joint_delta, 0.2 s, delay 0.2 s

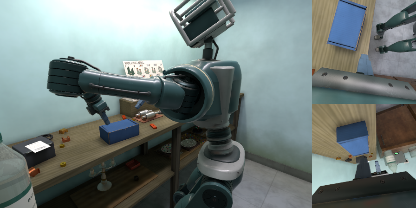R joints 90 61 -97 126 -89 34 -7, 418 -78 164, 27 72 -64, -93 36 0, 0. L joints 108 47 -113 101 122 -66 -66, 441 149 144, -13 -38 -91, -94 34 -1, 0. Torso joints 408. Base. Camera -123 723 449, 45 -85 -27, -88 -47 0

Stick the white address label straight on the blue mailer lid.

R503488500510477504538501 L501497499500499500503500 B500500500
